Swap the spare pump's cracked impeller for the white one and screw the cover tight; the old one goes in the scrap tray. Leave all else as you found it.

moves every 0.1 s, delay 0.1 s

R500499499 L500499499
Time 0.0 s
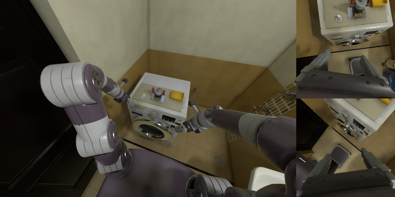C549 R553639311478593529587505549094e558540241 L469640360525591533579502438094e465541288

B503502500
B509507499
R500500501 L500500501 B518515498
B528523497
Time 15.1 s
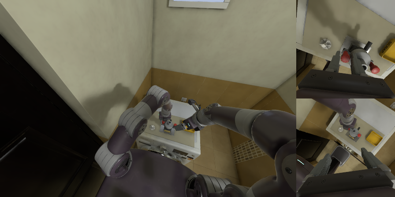C548 R555639315478593529587505549094e560541251 L538708358500600500600500494035e516593332

L501503503
hold
L501502502
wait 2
L501501500
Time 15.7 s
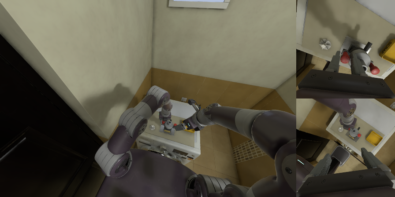C548 R555639315478593529587505549094e560541251 L538708358500600500600500494035e516593332

L500501499500500500465
hold
hold
hold
L501502502500494500500
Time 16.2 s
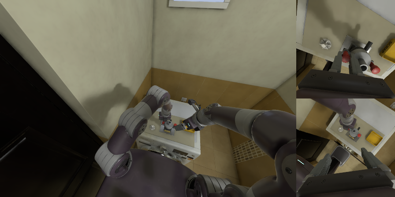C548 R555639315478593529587505549094e560541250 L538708357500600500600500494025e516593332

L501502502500474500500
L501502502500455500500
L501502502500446500500
L501502502500444500500
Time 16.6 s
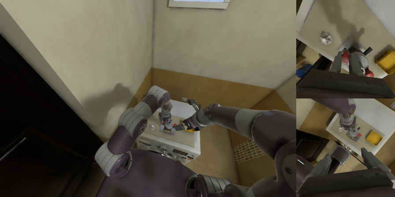C548 R555639315478593529587505549094e560541251 L538708357499600500596501529025e516593332

Re497500484 L501502502500443500500e502489497
L501502502500443500500
L501502502500443500500
L501502502500443499500
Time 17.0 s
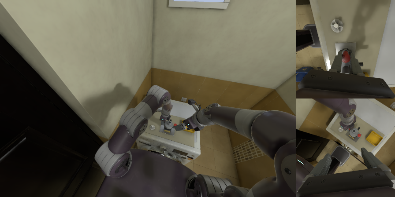C548 R555639315478593529587505549094e560541250 L538708357499600500543501590025e517593332

L501502502500444499500
L501502502500444500500
L501502501500444500500
L501502501500443500500
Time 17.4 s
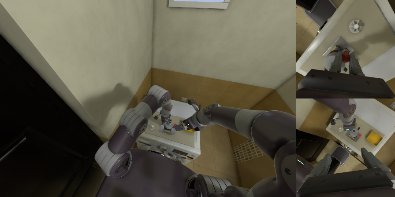C548 R555639315478593529587505549094e560541250 L538708357499600500462500593025e516593332

L501502501500443500500
L501502501500444500500
L501502501500443500500
L501502501501443500500
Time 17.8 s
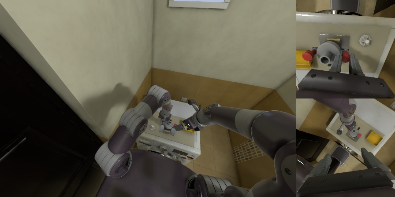C548 R555639315478593529587505549094e560541250 L538708357499600499406499534025e516593332

L501502501501444500500
L501503501500444499500
L501503501500443499500
L502503501500443499500
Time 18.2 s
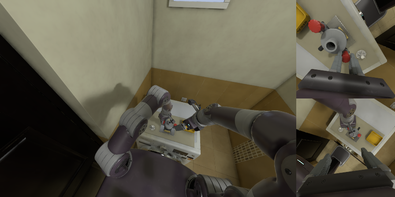C548 R555639315478593529587505549094e560541250 L538708357499600500411499454025e516593332

L502503501500443499500
L502503502501443499500
L502503502501444500500
L502503502501444500500
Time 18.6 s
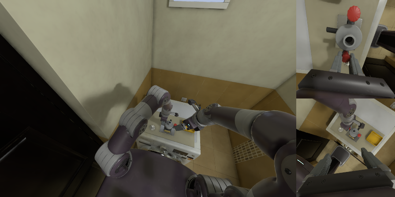C548 R555639315478593529587505549094e560541250 L538708357499600499476499403025e516593332

L502503502501443500500
L502503502501448500510
L502503502501469500500
hold
